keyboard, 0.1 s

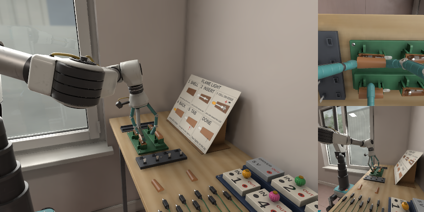R -57 425 841, 16 98 7, 14 -9 99, 53, tips 0 -35 199, 31 19 200, -24 13 198. Base. Camera 492, 0 33 95, 100 0 0

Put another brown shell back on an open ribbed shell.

> f3 x15
